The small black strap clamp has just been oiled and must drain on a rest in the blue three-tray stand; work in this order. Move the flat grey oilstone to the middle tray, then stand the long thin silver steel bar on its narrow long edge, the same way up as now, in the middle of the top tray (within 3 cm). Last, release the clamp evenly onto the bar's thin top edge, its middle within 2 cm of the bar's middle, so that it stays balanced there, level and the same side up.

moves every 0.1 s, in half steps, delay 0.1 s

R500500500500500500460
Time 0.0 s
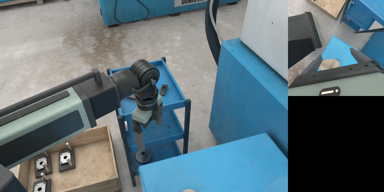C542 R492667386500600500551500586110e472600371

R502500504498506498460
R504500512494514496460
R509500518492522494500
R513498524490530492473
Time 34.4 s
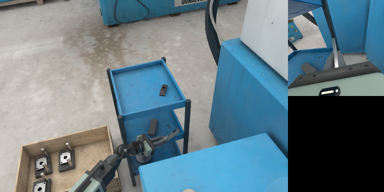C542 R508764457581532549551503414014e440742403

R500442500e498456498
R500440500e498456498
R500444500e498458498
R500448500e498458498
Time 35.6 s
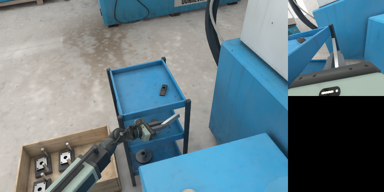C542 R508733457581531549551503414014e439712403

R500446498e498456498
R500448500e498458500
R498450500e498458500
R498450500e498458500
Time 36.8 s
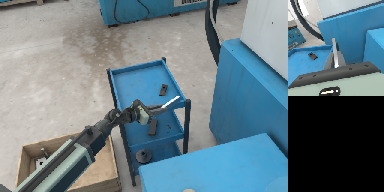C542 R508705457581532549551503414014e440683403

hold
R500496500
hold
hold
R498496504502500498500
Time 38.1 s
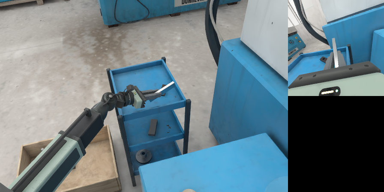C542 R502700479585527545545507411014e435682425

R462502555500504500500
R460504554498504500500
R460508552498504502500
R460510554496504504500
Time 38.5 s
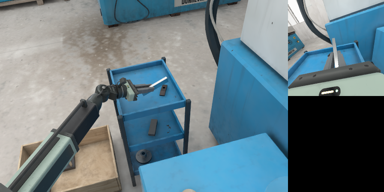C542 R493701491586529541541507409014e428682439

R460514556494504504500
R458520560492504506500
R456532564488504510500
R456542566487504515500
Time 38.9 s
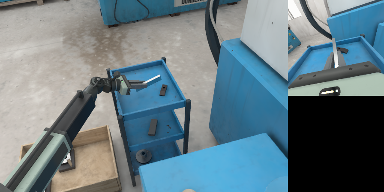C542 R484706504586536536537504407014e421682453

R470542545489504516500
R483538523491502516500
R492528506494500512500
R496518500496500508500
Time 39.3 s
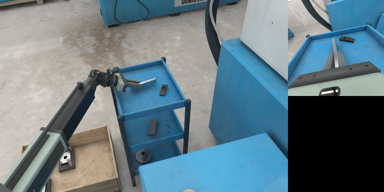C542 R478715513581550530535500406014e418682468

R498508498498500504500
hold
R500498498
hold
R502500500500500500540
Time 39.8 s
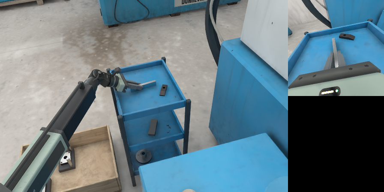C542 R478717512580553529535500406014e419682469

R502500500500500500540
R500500500500500500540
R500500500500500500540
R500500500500500500528
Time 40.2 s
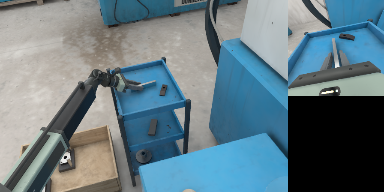C542 R478717512580553530535500406044e419682469

hold
hold
hold
hold
hold
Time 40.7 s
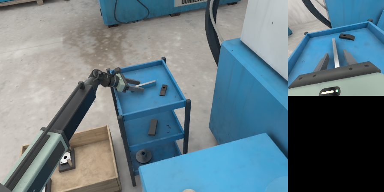C542 R478717513580553529535500406056e419682469

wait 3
R498490500e500490500
R498474500e500474500
R500464500e500464500
R500466500e500466502
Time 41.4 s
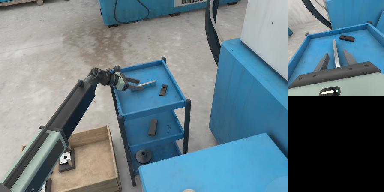C542 R478714513580553530535500406056e419679468

R500478500e500478500
hold
hold
hold
hold
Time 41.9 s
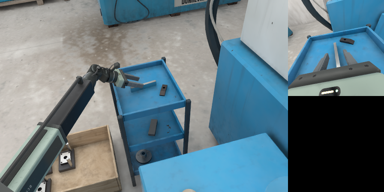C542 R478710513580553529535500406056e419674469

R512496502502492498500
R526492503504482498500
R536488505506474498500
R538486505506468496500
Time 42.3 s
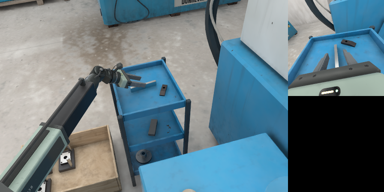C542 R482709513577551538543501410056e422674465

R540486502504466496500
R540488500504466496500
R538490499504466498500
R538492497502466498500
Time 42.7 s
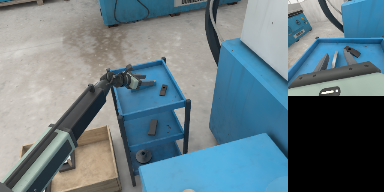C542 R491706514566548557564502424056e435674454

R538494495502464498500
R540496493500462498500
R540498491500464498500
R538502491498464500500
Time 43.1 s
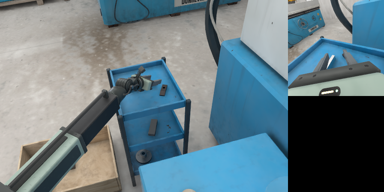C542 R499705512549547573583502444056e452674442

R536504491498464500500
R532504491498464500500
R524502491498470500500
R518502493498478498500
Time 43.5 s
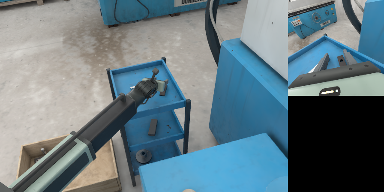C542 R507706510529548583594501467056e471674435

R510500496498488498500
R504500498500496500500
hold
hold
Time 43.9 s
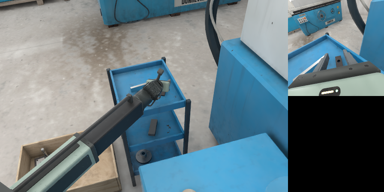C542 R509706509523548585597500474056e478674433

hold
hold
hold
R498500500
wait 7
R502516500492498502500
R502534498484498505500
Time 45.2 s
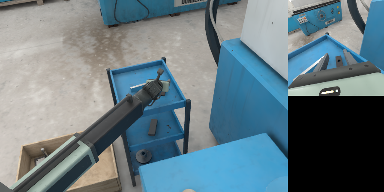C542 R508707509523549584597500474056e478674433

R502542498478500507500
R500544496478500507500
R500538496480500505500
R500526498484500503500
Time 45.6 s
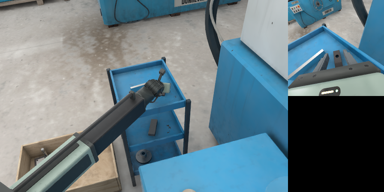C542 R509716509520561576597500475056e480674437

R500516500
hold
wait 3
R500500500500500500460
R500500500500500500460
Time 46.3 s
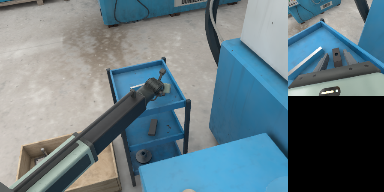C542 R509718509519566573597500475056e481674440

R500500500500500500460
R500500500500500500460
R498500500500500500473
hold
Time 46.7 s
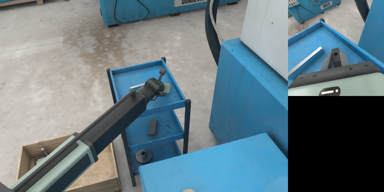C542 R509718509519566573597500475027e481674440

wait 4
R500494500
R500482500e500482498
R500464498e500468498
R500454498e500458498
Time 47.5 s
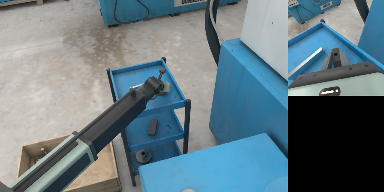C542 R509716509519566573597500475027e481673440

R500452500e500456498
R500464500e500466500
R500480500e500482500
hold
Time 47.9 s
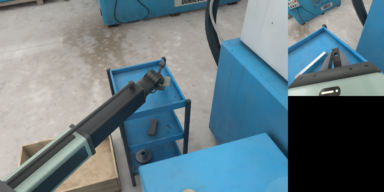C542 R509707509519566573597500475027e481664440

hold
R492498502502510500500
R486496507502520498500
R480492509504528498500
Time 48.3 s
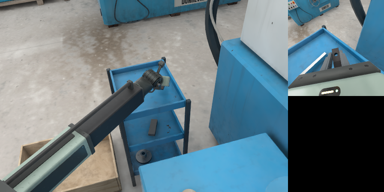C542 R508707509523565572595500470027e479663440

R478490509504534498500
R474490509504536496500
R474492509504536496500
R472492509504538498500
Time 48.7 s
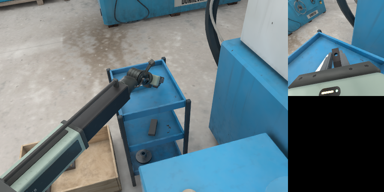C542 R503705511542563565585499447027e464663445

R470494509504538498500
R466496509502536500500
R464498509502536500500
R464502509500536502500
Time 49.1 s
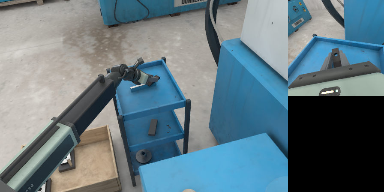C542 R496704513559562552566500425027e448663454

R462506507498536504500
R462508507498534504500
R466508505498530504500
R472510505498524504500
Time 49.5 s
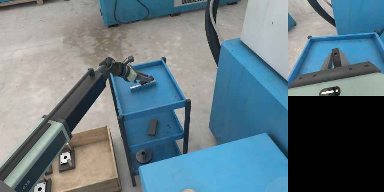C542 R488706514569563535544500410027e435663466

R478508505498516504500
R488506502498508502500
R496502500
hold
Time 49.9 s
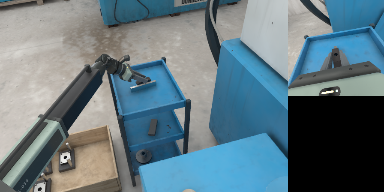C542 R485707515571566526535500406027e430663474

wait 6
R500504500
R500506500
R500506500
R500506498
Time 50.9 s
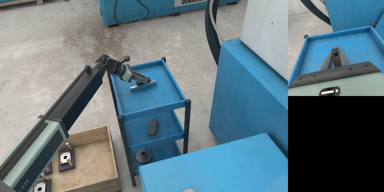C542 R485708515571566526535500406027e430664474

R498508500
R498508500
R500508500
R500506500
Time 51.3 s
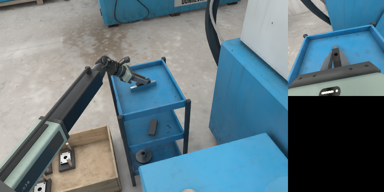C542 R484710515571565526535500406027e430666474

R500504500
R500504500
hold
R500498500
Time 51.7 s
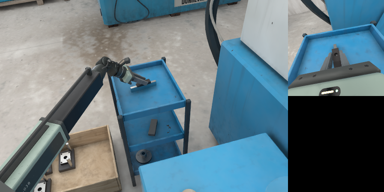C542 R485711515571566526535500406027e430667474

hold
hold
hold
hold
R500500500500500500529
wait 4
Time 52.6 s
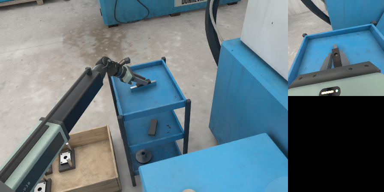C542 R485711515571566526535500406045e430667474

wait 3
R500498500
R500488500e500488500
R500474500e500474500
R500460500e498462500
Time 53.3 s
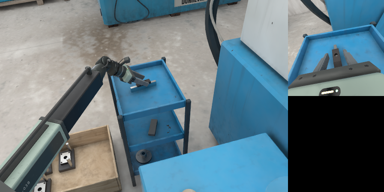C542 R485709515571565526535500406056e430666474

R500450500e496458498
R500442500e494456496
R500446500e496456498
R498450500e498458498
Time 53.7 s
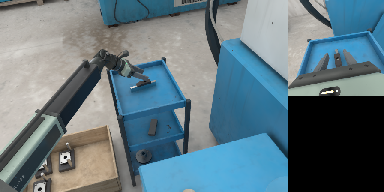C542 R485699515572564527535500406056e429657473

R500450500e498456500
R500452500e500458500
R500450500e500456500
R500450500e498458500
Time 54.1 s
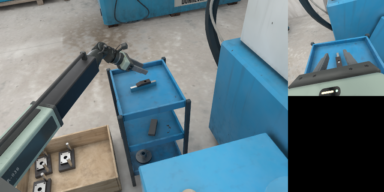C542 R485689515572564527535500406056e429647473

R500456500e502458500
R500470500e506462502
R500486500e504480502
hold
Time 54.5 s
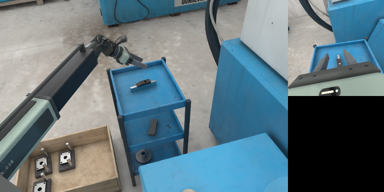C542 R485681515571565526535500406056e430637474

hold
hold
hold
hold
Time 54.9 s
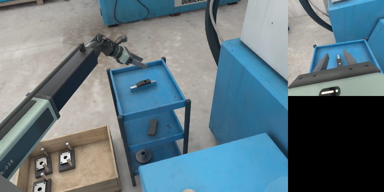C542 R485681515571565526535500406056e430637474

hold
hold
hold
hold
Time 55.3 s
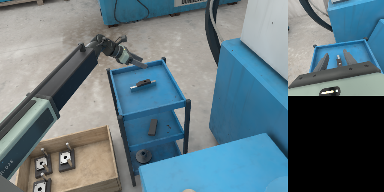C542 R485681515571565526535500406056e430637474

hold
hold
hold
hold
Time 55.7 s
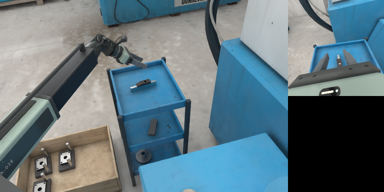C542 R485681515571565526535500406056e430637474

done
